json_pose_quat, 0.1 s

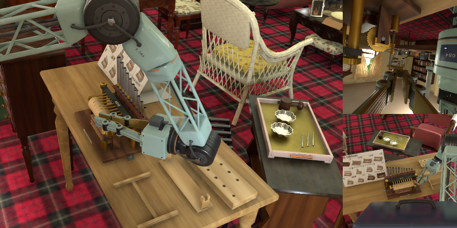R 626 -97 944, -60 79 -5, -80 -61 0, 14. Camera 295 -1013 1648, 44 69 -57, 86 -50 7
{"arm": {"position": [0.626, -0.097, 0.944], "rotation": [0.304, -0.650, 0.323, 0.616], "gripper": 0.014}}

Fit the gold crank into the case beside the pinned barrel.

{"arm": {"position": [0.627, -0.097, 0.939], "rotation": [0.290, -0.658, 0.307, 0.623], "gripper": 0.008}}
